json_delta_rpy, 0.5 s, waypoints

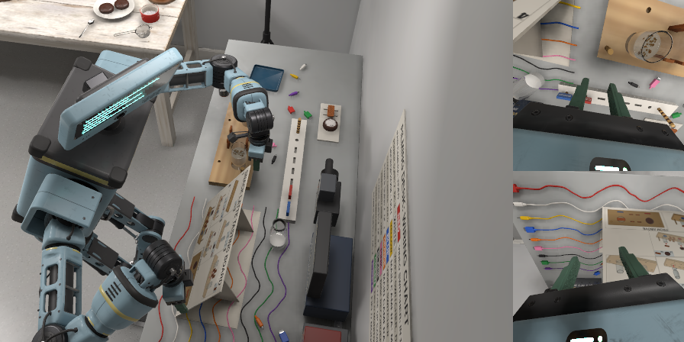R 390 -365 236, 13 2 -99, -25 97 -1, 72. L 512 160 160, 0 -1 -100, 1 100 -1, 35. Base. Camera 629 -853 1492, -7 59 -80, 99 15 2

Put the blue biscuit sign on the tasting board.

{"right": {"position": {"x": 0.1, "y": -0.2, "z": -0.1}}, "left": {"position": {"x": 108.1, "y": -53.7, "z": 17.4}, "rotation": {"roll": 0.1, "pitch": -0.2, "yaw": 0.9}, "grip": 0.48}, "base": {"forward": -0.1, "left": 0.1, "turn_left": 0.0}}
